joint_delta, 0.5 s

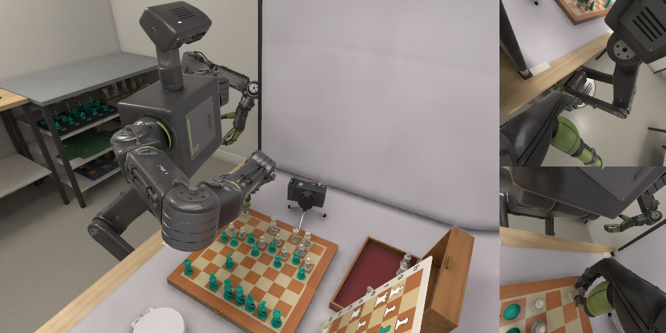R joints 96 40 -107 129 114 -50 -52, 247 -48 833, 1 0 -100, -61 79 0, 11, tips 15 32 124, 24 57 126, 6 60 125, -10 42 57, -22 41 52. L joints 85 137 -107 137 111 -98 -20, -15 347 855, -85 -20 -48, -49 63 60, 96, tips 15 12 123, 21 -106 124, 4 -106 125, -13 -107 122, -28 -104 102. Torso joints 320. Base. Camera 527 -740 1453, -30 78 -55, 94 35 -1

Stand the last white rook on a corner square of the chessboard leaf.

R473496483490469514493489t500504499i500498500m500498499r500500500l500500500 B500500500
